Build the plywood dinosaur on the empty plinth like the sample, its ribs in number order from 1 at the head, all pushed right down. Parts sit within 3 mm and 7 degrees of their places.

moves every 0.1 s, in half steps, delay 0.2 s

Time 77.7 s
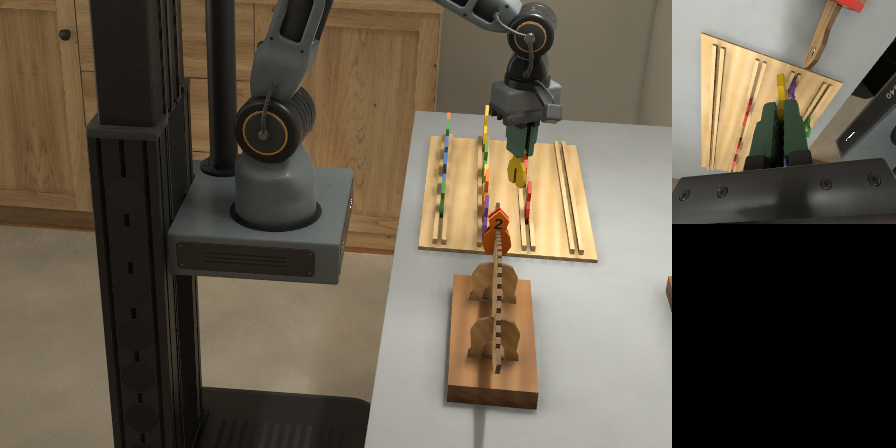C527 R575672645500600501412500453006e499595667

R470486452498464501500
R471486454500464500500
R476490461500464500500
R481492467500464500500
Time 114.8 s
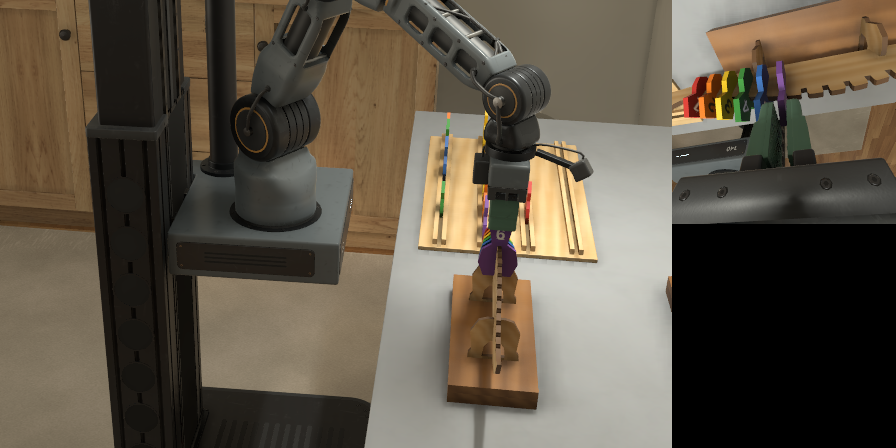C527 R564677599499600500486500401009e504599652

R520512582501532502517
R523518592500532500500
R523518599500532500500
R524520601500534500500
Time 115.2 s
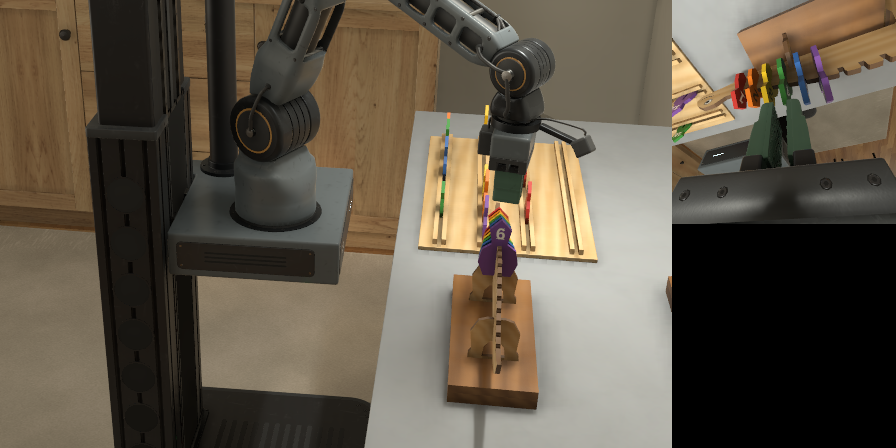C527 R567674611498600500470500405009e502598657

R524520601500536500500
R526520603502536499500
R524520601502536499500
R524520601500536500500
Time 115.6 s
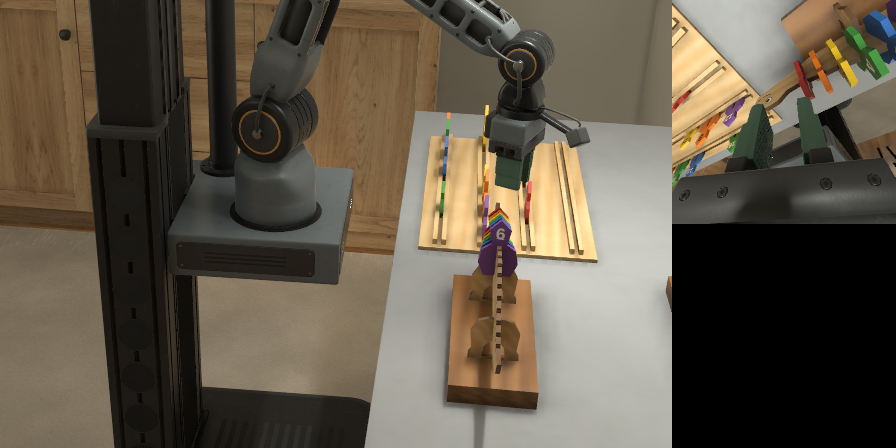C527 R572678633498600500446499416026e501596663

R524520601500536500500
R526520600502536499500
R526520600502538499500
R524520601502538499500
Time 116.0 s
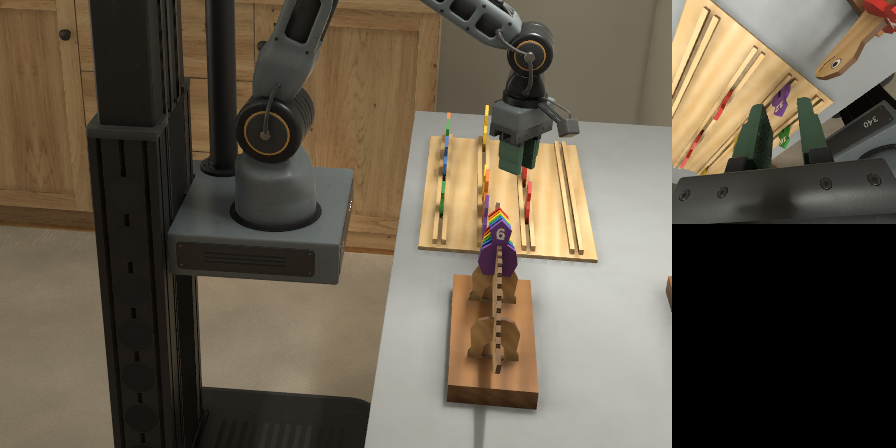C527 R578682655498600500426499433026e503596668

R526520603502536499500
R526520603502536499500
R524522601500536500500
R524520601500536500500
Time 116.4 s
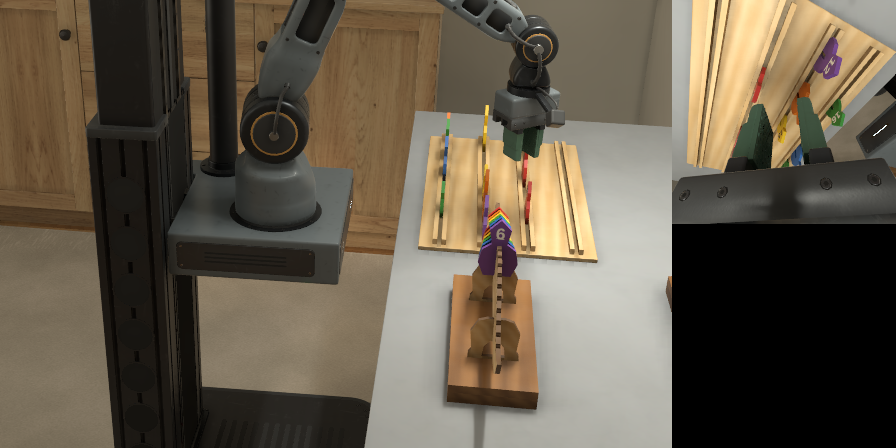C527 R584686679499600500409499459026e510599675

R527520602502536499500
R526520600502536499500
R525520598502536499500
R524520597502534499500
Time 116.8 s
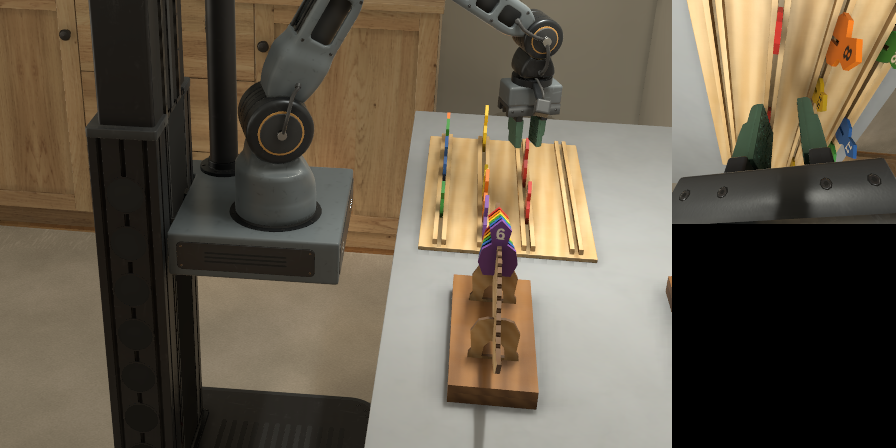C527 R589690701500600500401500485026e518603683

R520516582500530500500
R514512557500520500500
R508508531502512499500
hold
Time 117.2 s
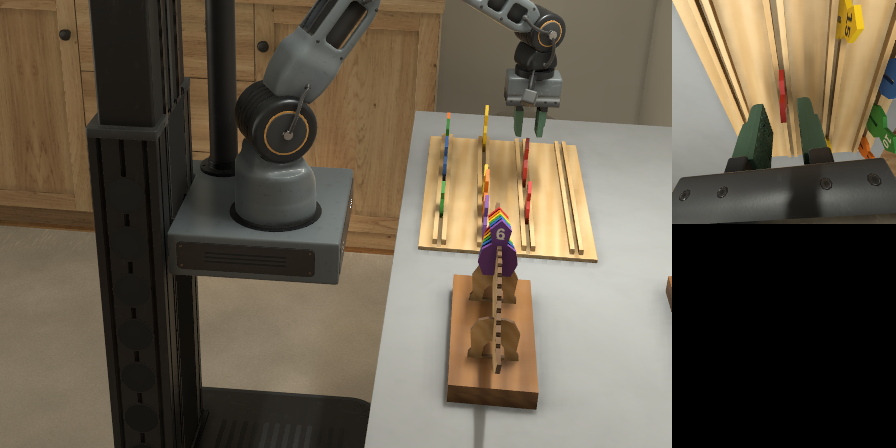C527 R593693719500600500400500507026e523608690

hold
hold
R502512499500498500489
R500522500
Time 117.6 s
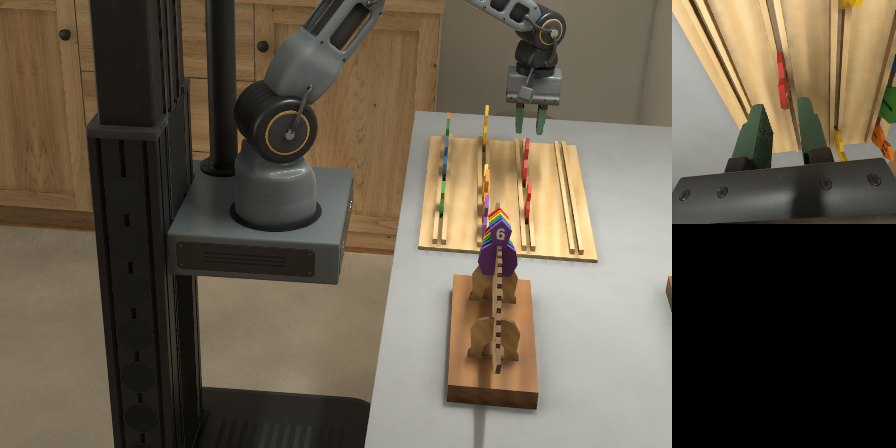C527 R594694723500600500401500512026e524609692

R500532500501500502500
R500536500
R502534499500500500500
R500526500
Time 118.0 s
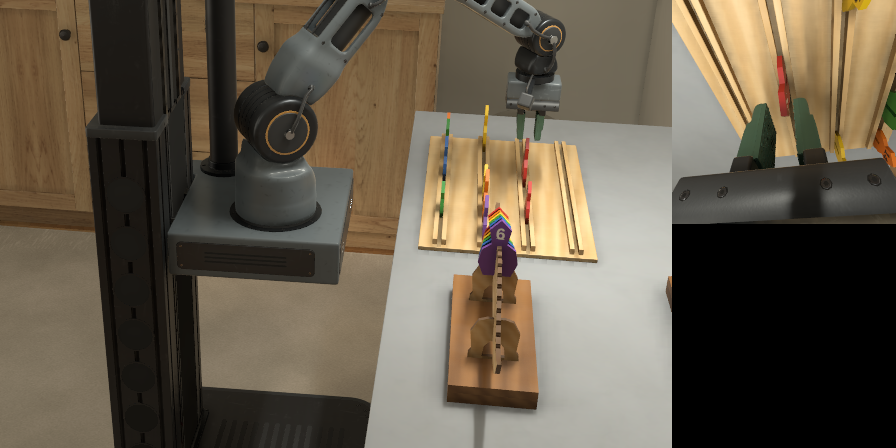C527 R594699723500600501401499512015e526611692

R500514500
hold
hold
R500502500500500500484
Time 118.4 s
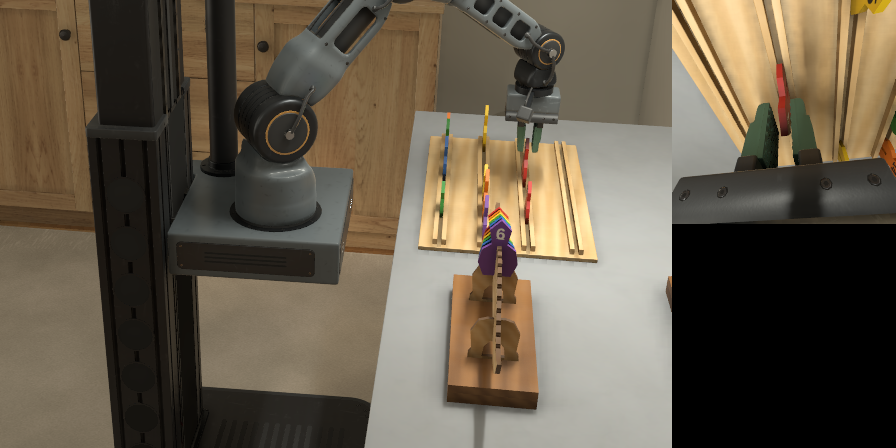C527 R594703723500600500401499512015e527612693

hold
hold
hold
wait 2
R500494500
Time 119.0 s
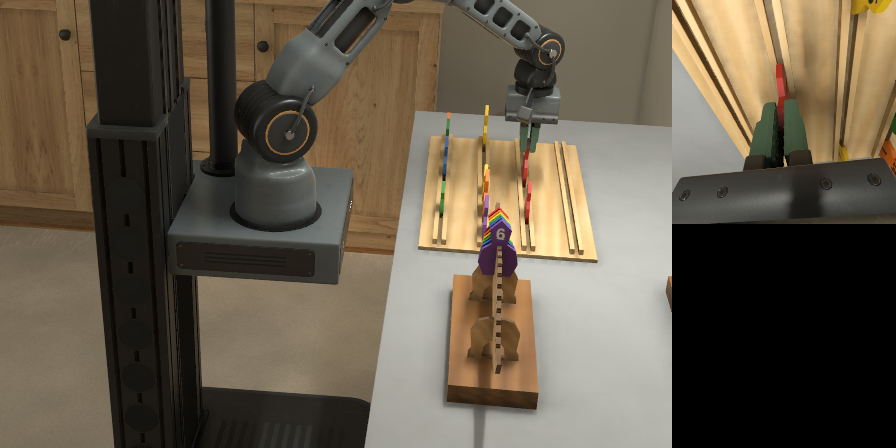C527 R595703723500600500401500512006e527612693

R500478500
R499454498
R499426498
R499406498
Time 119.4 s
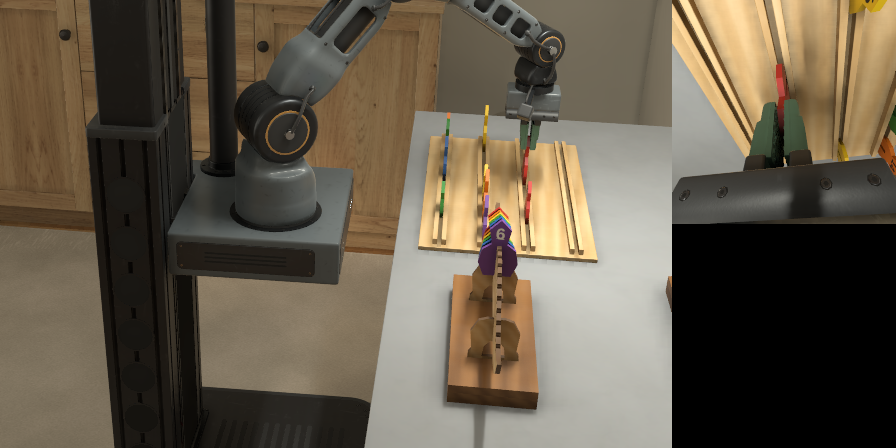C527 R595701723500600500401500512006e527611693

R499398498
R493414480500494500500
R485438449500482500500
R477462421500472500500
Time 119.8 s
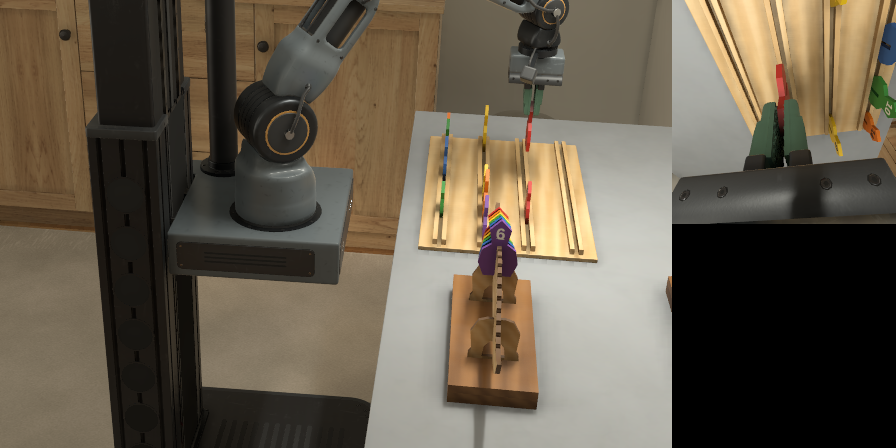C527 R594682722500600501401500512006e521607690

R473478406500468500500
R471486400498466501500
R471486400498466501500
R470486398498466501500
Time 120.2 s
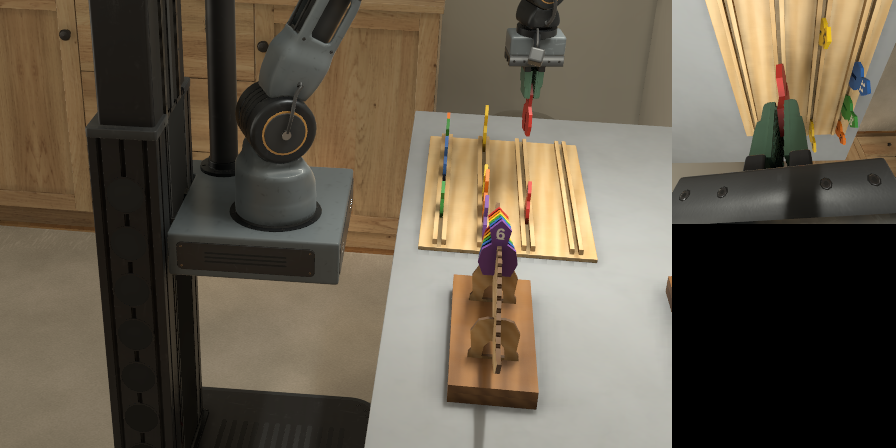C527 R590671707500600501400500494006e512600682

R470486401500464500500
R471488400500464500500
R470486398497466500500
R470486398497466500500
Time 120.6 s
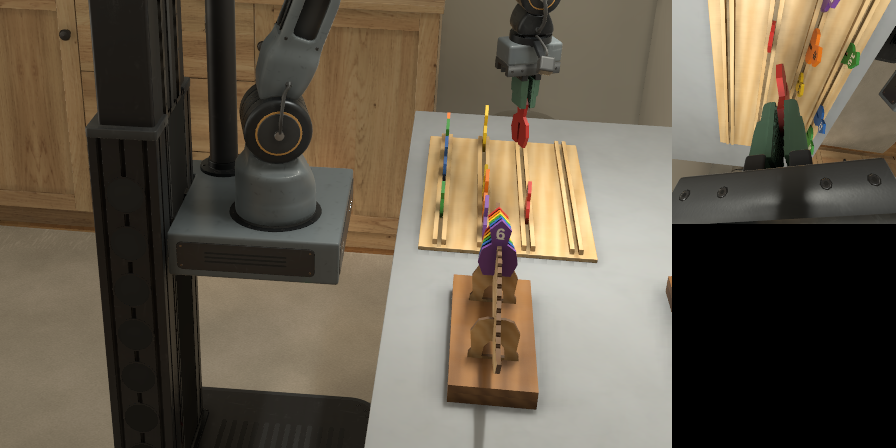C527 R583668686500600501405500468006e502596675

R470486398498464501500
R470488398498464501500
R471488400498466501500
R471486400500466500500
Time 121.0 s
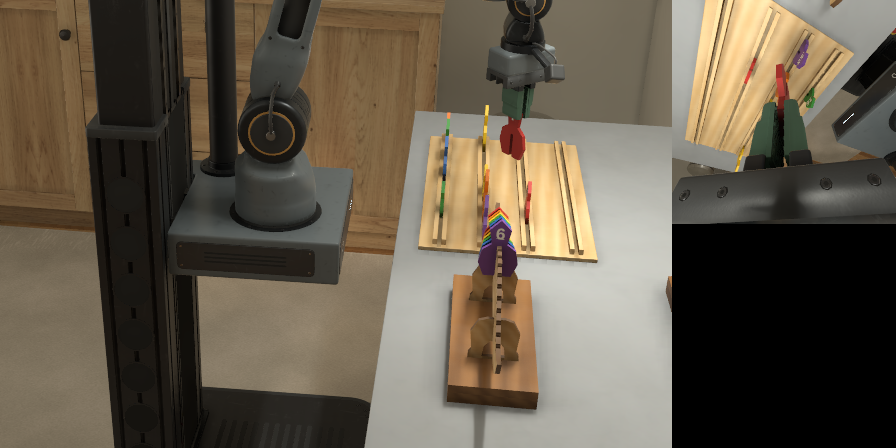C527 R576664661499600501419500441006e494594670

R472486397500466500500
R472486397498466501500
R472486397497464500500
R470486398497464500500
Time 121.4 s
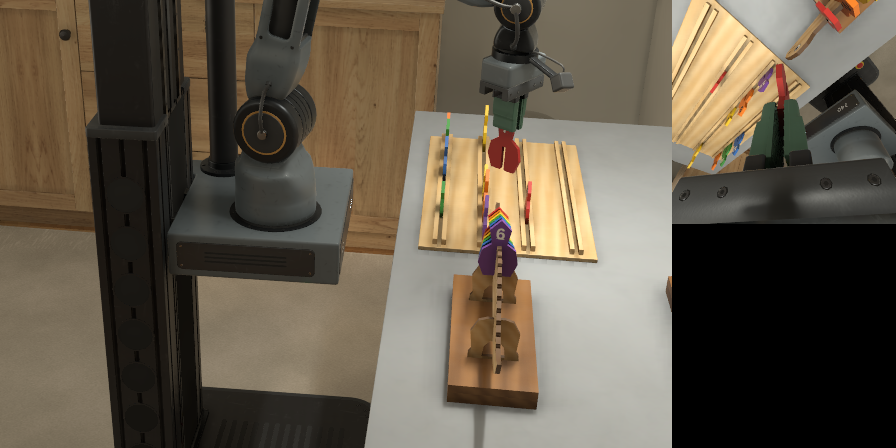C527 R570661643499600501434500425006e492594668

R470486398498466501500
R472488397498468501500
R472490397500468500500
R473494406500470500500
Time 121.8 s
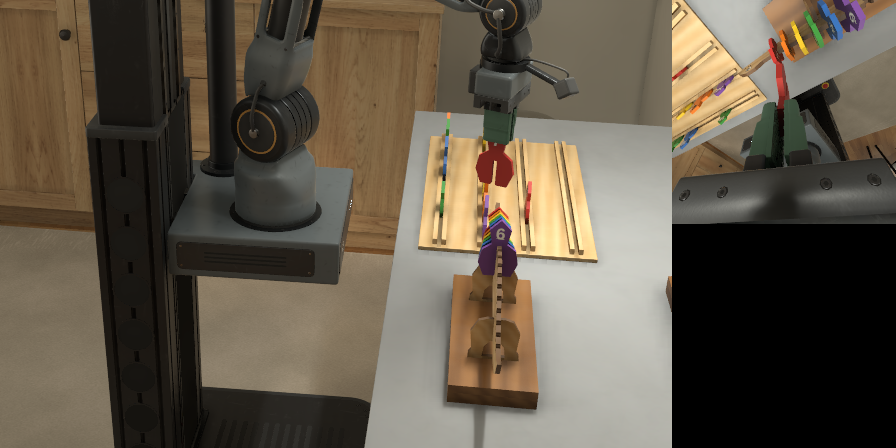C527 R563657621499600500456500410006e492594665

R475500414498470501500
R481504430498474501500
R487508448497480500500
R493510470499488498500
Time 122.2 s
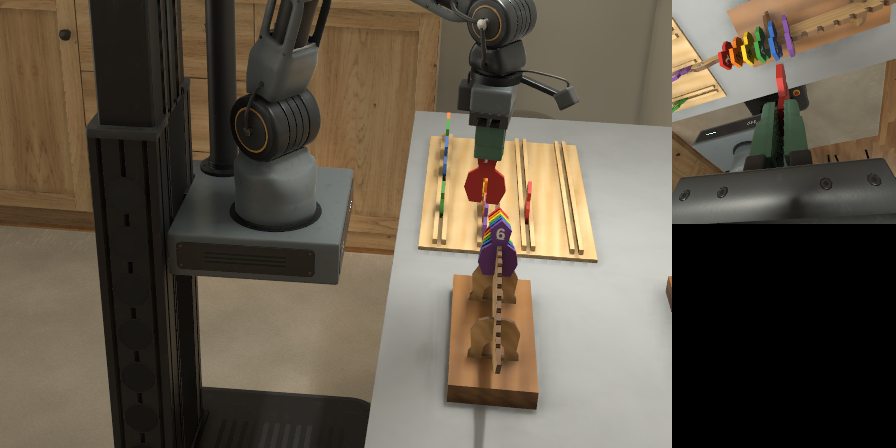C527 R557655601499600501478500403006e496596658

R496506488500496500500
hold
hold
R501502502
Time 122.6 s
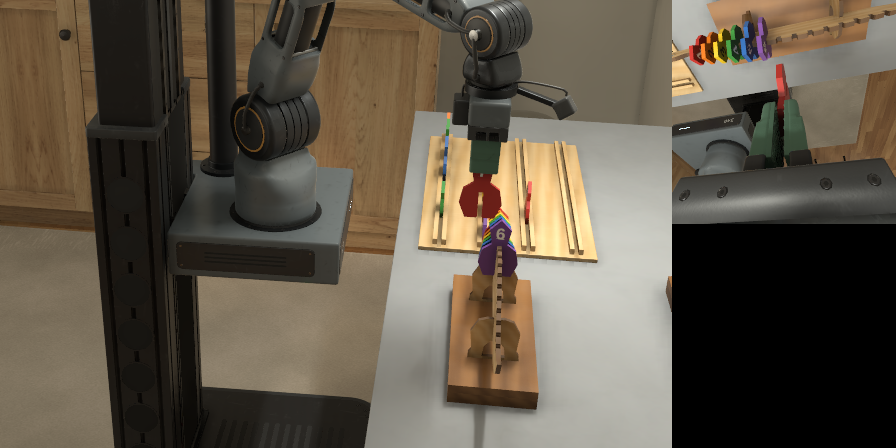C527 R555656593499600500488500401006e497597654

hold
hold
R501502502
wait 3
R513514498
R528526497
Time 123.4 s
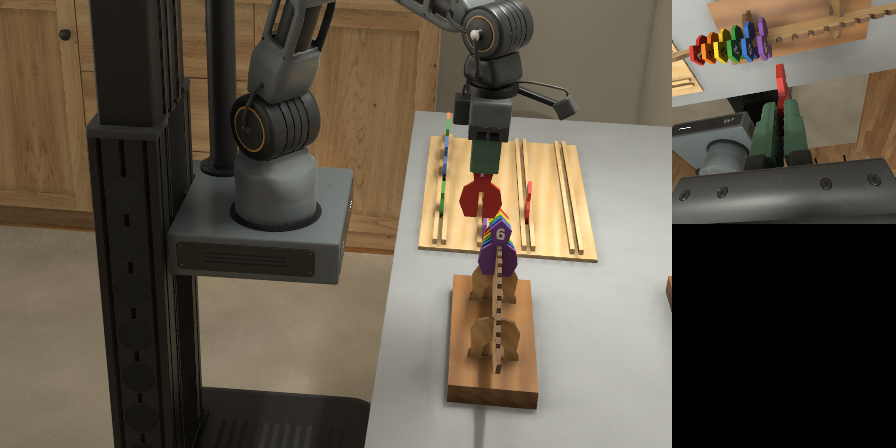C527 R555656593499600500487500401006e497597654

R538542497
R536550498
R525552497
R510546497
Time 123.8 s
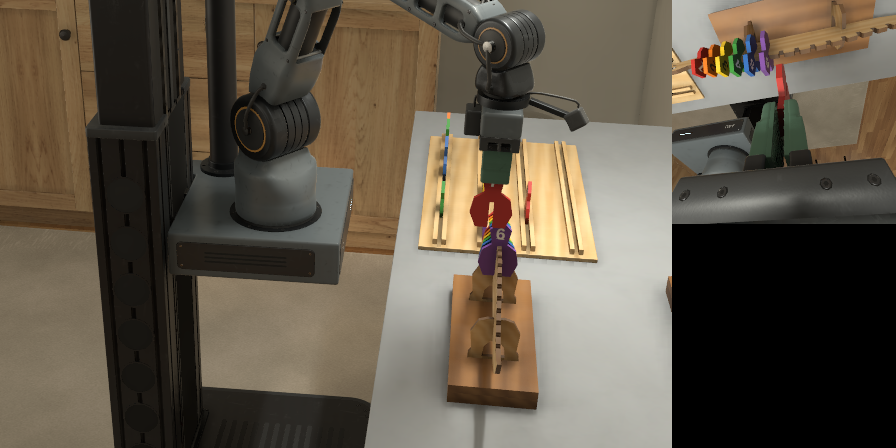C527 R560661593499600500487500401006e501599652

R503538500
R500534500
R500534500
R498534501
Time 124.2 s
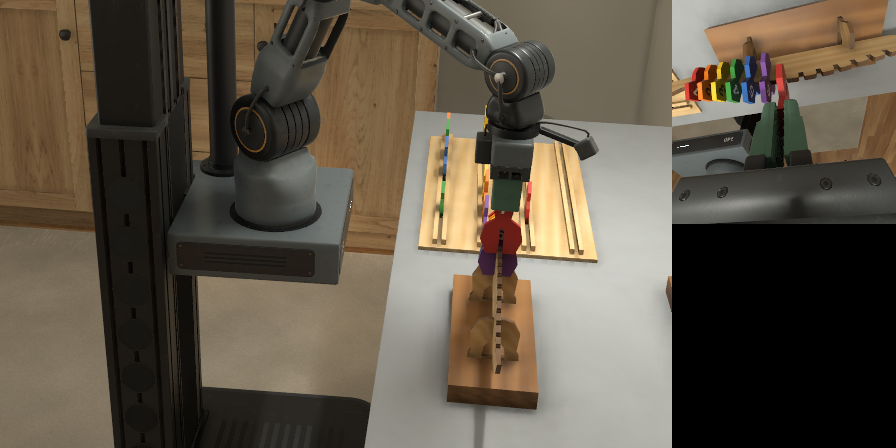C527 R563671593499600500487500401006e505601649

R498534501
R500532500
R500528500
R500522500
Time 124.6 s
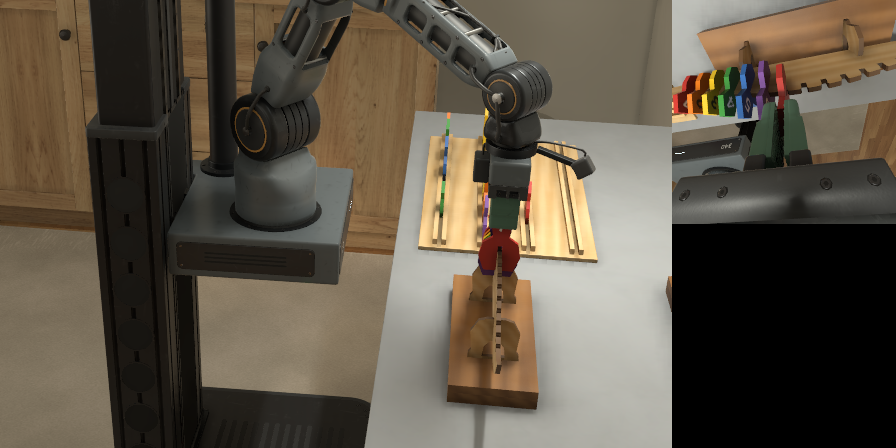C527 R563677593499600500487500401006e505601648

R500514500
hold
hold
R500502500
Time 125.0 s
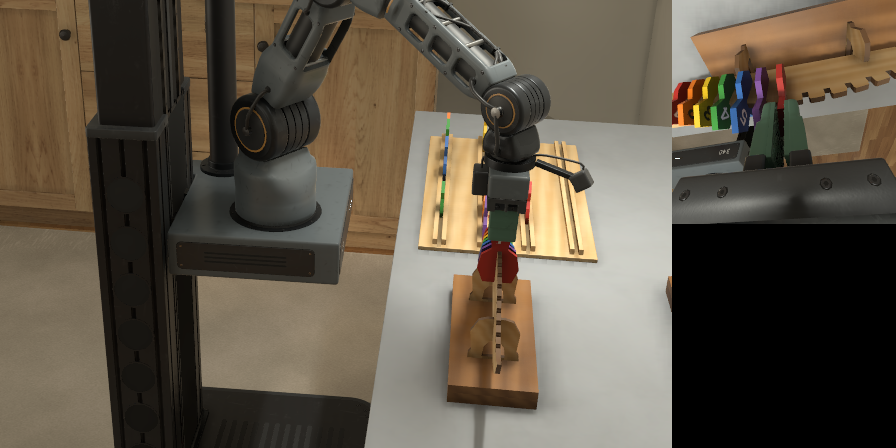C527 R563681593499600500487500401006e506602647

hold
hold
hold
R500502500500500500510
R500502500500500500504
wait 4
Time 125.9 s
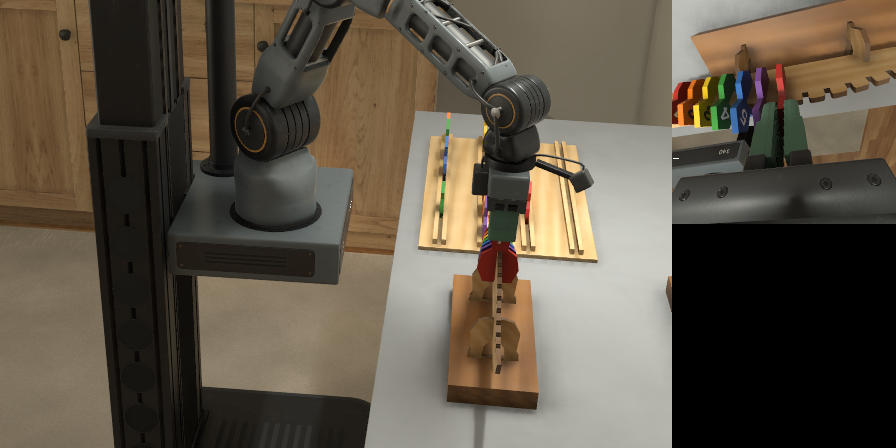C527 R563681593499600500487500401007e506602647

hold
hold
R500496500
R500482500
R501468504500502500500
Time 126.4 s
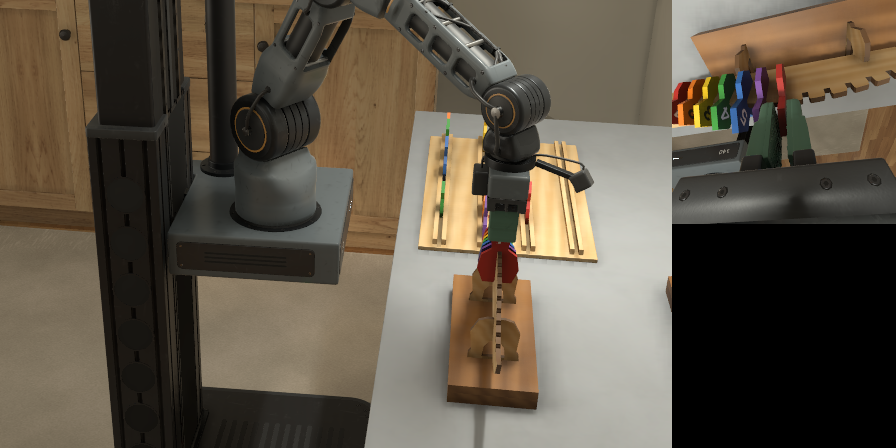C527 R563681593499600500487500401009e506602647

R500458517500508500500
R503462535500516500500
R504484556500528500500
R505508568500534500517
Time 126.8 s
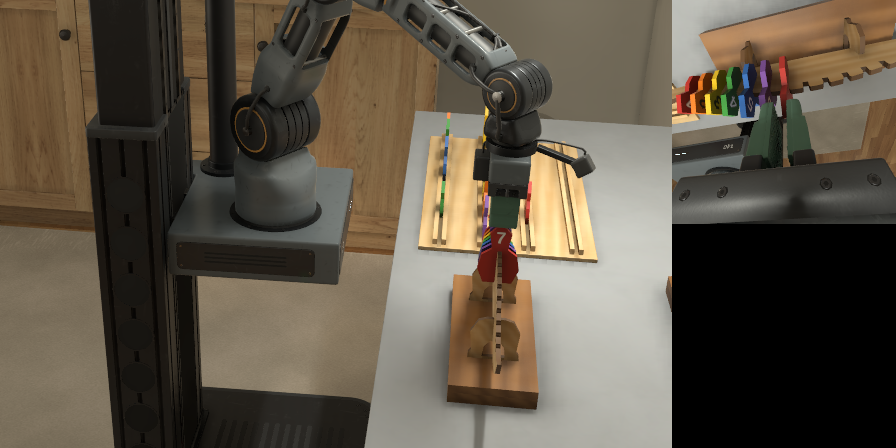C527 R563675594499600500485500401009e505600649

R505518571500536500500
R506518570500536500500
R506520572502536499500
R506522580502538499500
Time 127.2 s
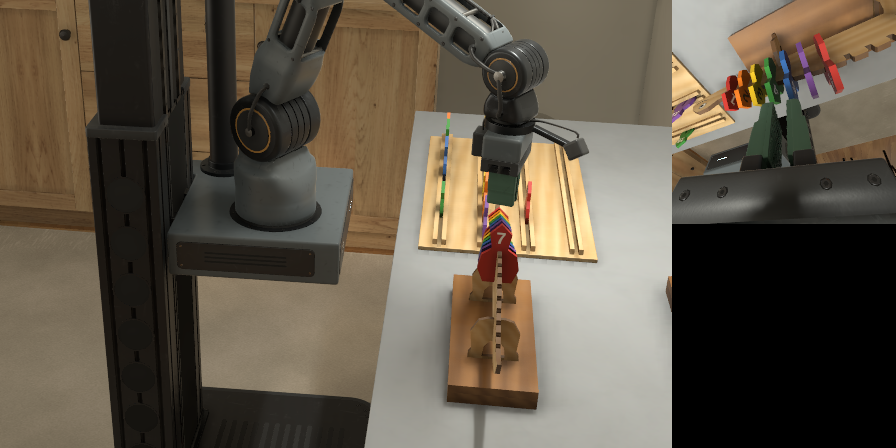C527 R564674608499600500462499407009e501597656

R507522584500538500500
R508522586500538500500
R507522581502538499500
R506524580503538500500
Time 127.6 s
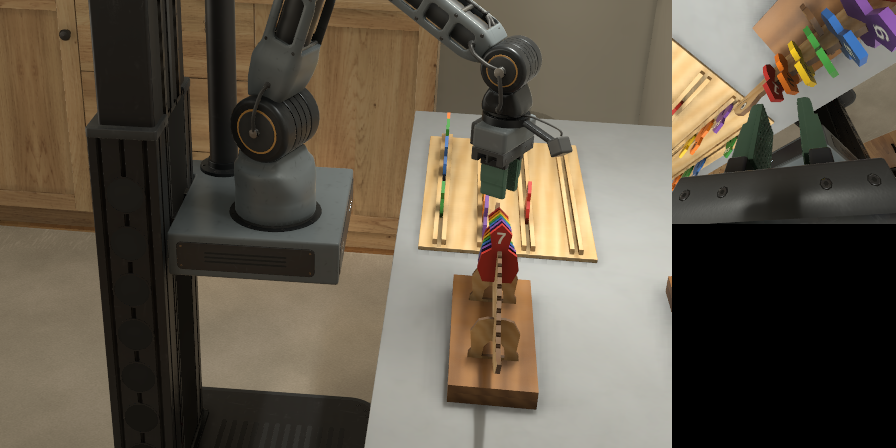C527 R566679627499600499435499424026e497595664

R506522580503538500500
R506522580500538500500
R506522580500538500500
R508522578502540499500
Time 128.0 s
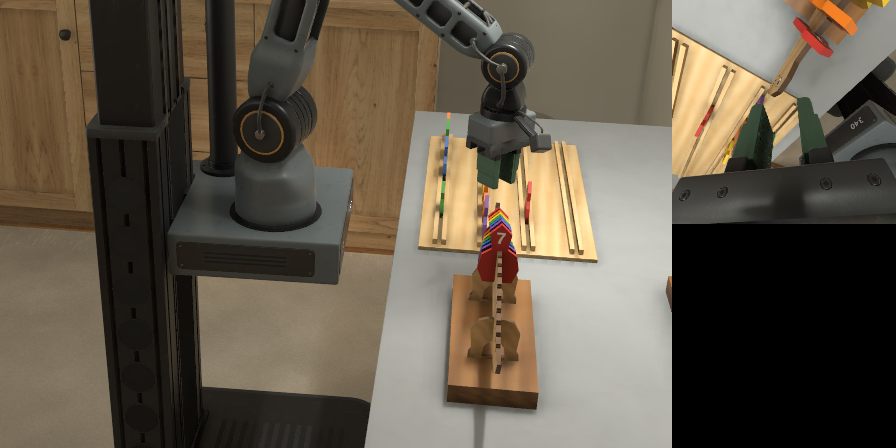C527 R567682642499600500418499442026e497595667

R506522580502540499500
R506522580500538500500
R507522581500538500500
R507524581503538500500
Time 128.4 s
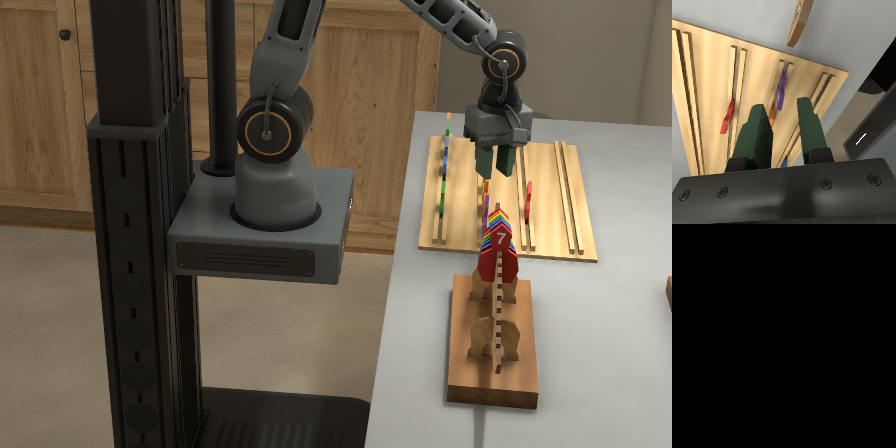C527 R569687660500600500405500468026e497595670

R506522580503540500500
R506520572502536499500
R505516558502528499500
R503512538500518500500
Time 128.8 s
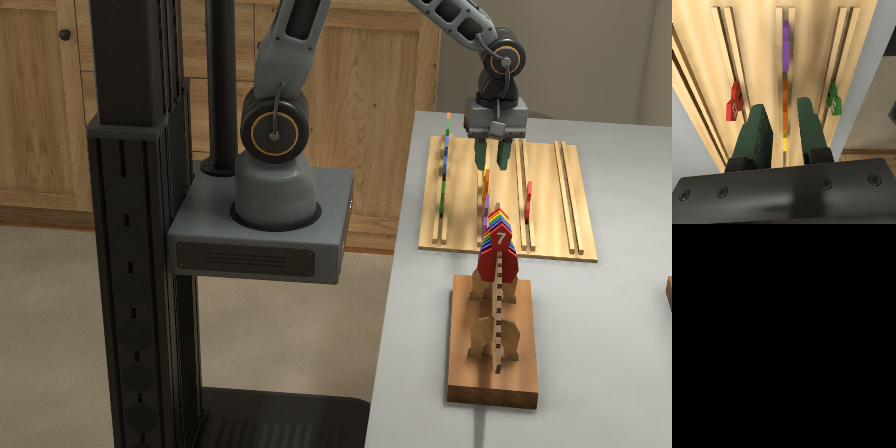C527 R570691677499600500400499497026e500595673

R502508516500510500500
hold
hold
hold
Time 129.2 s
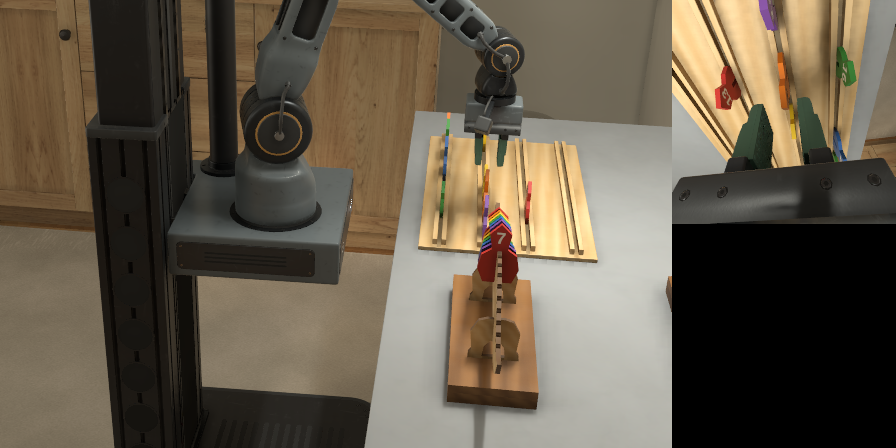C527 R571694686500600500401500512026e503596676

hold
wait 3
R499510498500498500489
R499520498
R500532500
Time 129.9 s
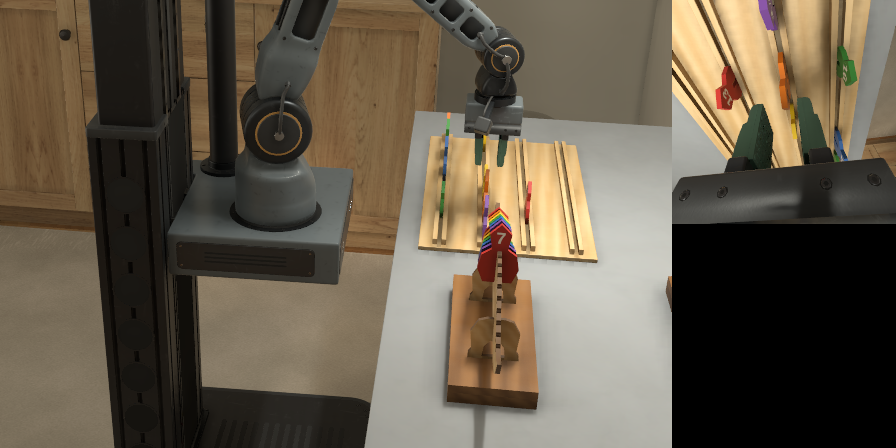C527 R571694686500600500401500512026e503596676

R498538501
R498534501
R500524500
R500514500
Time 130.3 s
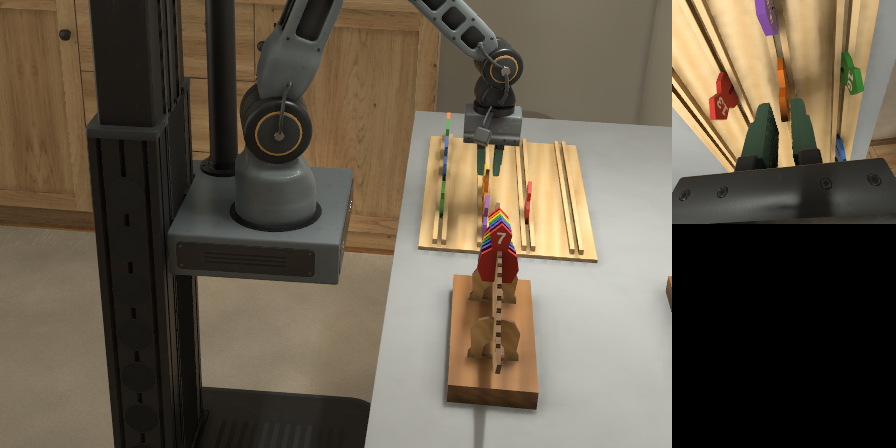C527 R571699686500600500401500511015e506597676

hold
hold
R500502500500500500484
hold
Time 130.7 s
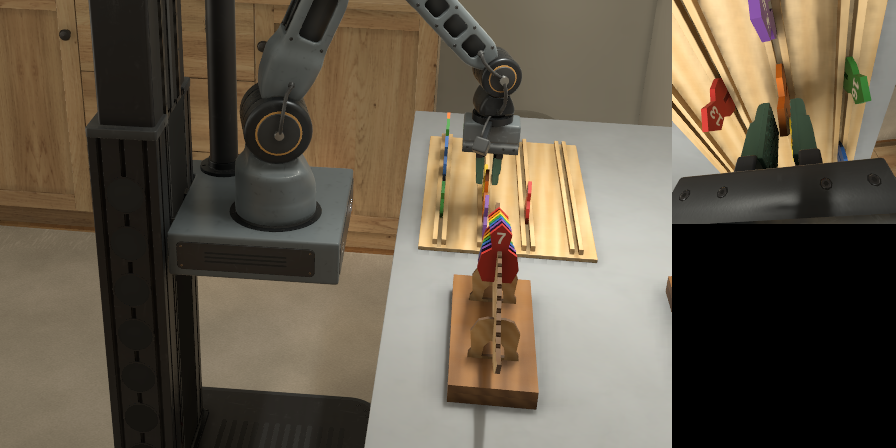C527 R571702686500600500401500511015e508598676

hold
hold
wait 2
R502500499
R500486500
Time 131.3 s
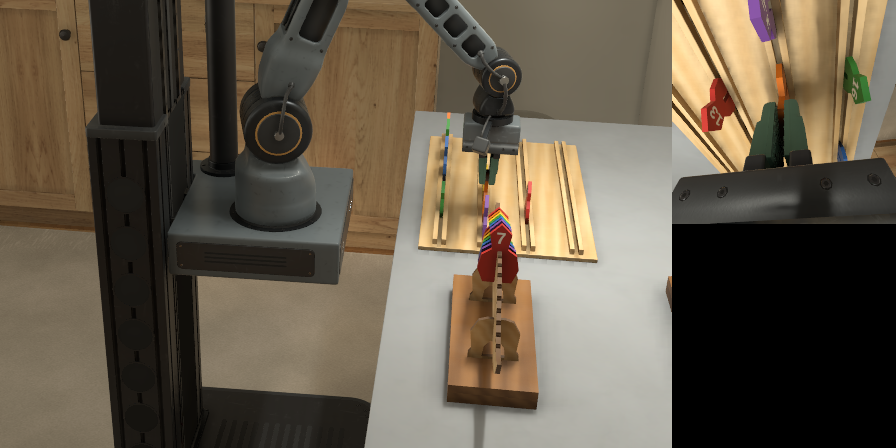C527 R571702686500600500401500511006e508598676

R500466500
R500436500
R499412498
R498400497
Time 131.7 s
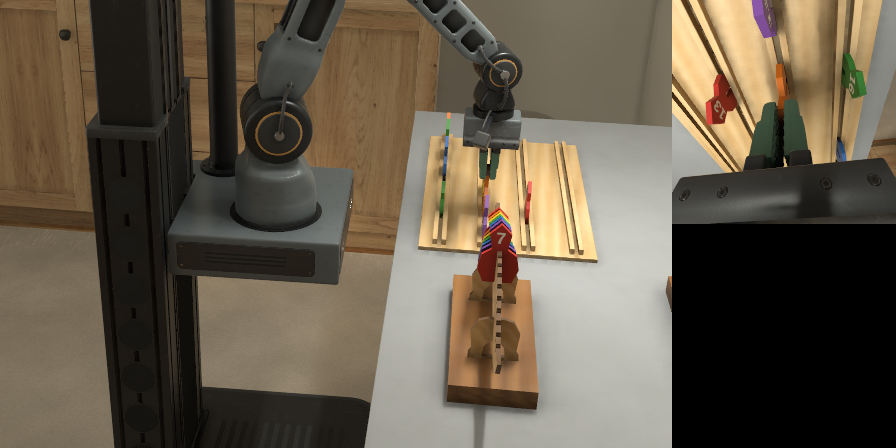C527 R571698686500600500401500511006e505597676

R497402492501498502500
R496428471501488502500
R491456447500476500500
R488474429500466500500
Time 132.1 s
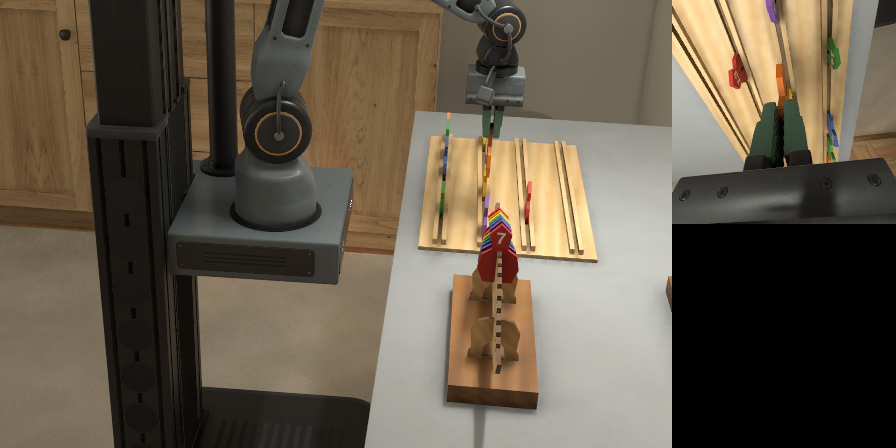C527 R571678685500600500401500511006e494594674

R487480421500464500500
R487484418498464501500
R487484418497462500500
R487484418497462500500
